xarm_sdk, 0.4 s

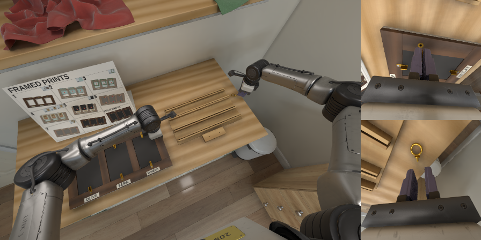R 532 -504 867, 0 0 -100, 74 -67 0, 17. L 454 16 887, -1 0 -100, -100 -5 1, 3. Base. Head -20 66. Camera 216 -20 1521, 38 -14 -91, -34 -94 0
right.set_servo_cartesian([531.7, -504.4, 866.7, 179.9, -0.1, 47.8])
right.set_gripper_position(158)
left.set_servo_cartesian([454.1, 16.3, 886.7, 179.6, 0.0, -87.1])
left.set_gripper_position(29)
base.move(0.0, 0.0, 0.0)
head.move(-19.9, 66.0)

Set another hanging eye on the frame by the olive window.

right.set_servo_cartesian([531.6, -504.4, 866.8, 179.9, 0.0, 47.8])
left.set_servo_cartesian([454.2, 16.2, 869.6, 179.7, 0.0, -87.2])
left.set_gripper_position(1)
base.move(0.0, 0.2, 0.0)
